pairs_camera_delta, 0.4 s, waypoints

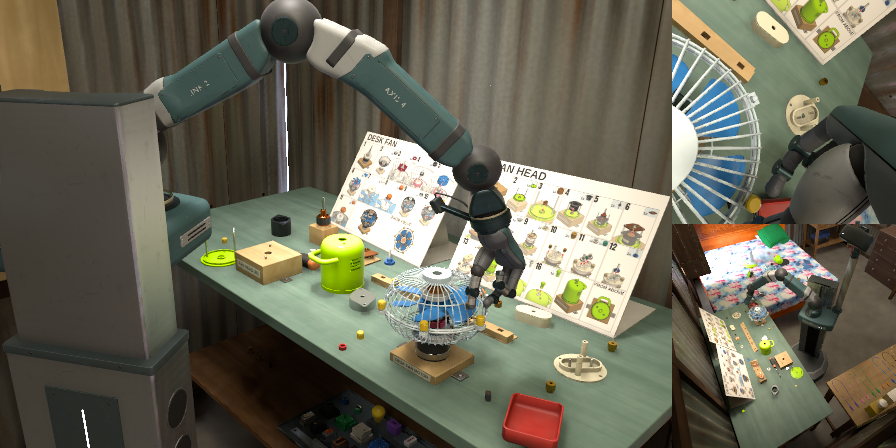R 260 137 1008, -24 97 -3, 84 23 49, 19, tips 19 6 124, 20 41 115, 5 40 64. Base. Camera 615, 0 -94 -33

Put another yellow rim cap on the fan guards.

position x=-14 y=-81 z=+51 rotation rx=-2.4 ry=-16.5 rz=-2.6 grip=-1 thumb thumb_x=+0 thumb_y=+0 thumb_z=+0 index index_x=+0 index_y=-1 index_z=+0 middle middle_x=+0 middle_y=+0 middle_z=+0 | base forward=+0 left=+0 turn_left=+0.0
